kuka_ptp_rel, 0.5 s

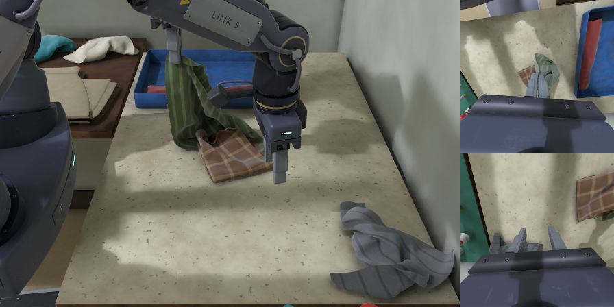R joints -20 44 -9 83 -14 55 17, 544 -97 130, 5 4 -100, -8 100 4, 46. L joints -21 15 0 107 -21 66 13, 391 138 227, 0 0 -100, 32 95 0, 2. Torso joints 490. Base. Camera 398 -712 611, 9 80 -59, 99 -11 0

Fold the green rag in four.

R: PTP_REL {A1 -4.08, A2 5.25, A3 0.37, A4 -3.95, A5 0.31, A6 1.54, A7 4.25}
R: GRIP(41.0)
L: PTP_REL {A1 0.41, A2 -1.26, A3 -0.51, A4 1.80, A5 -0.25, A6 -1.04, A7 0.83}
L: GRIP(3.2)
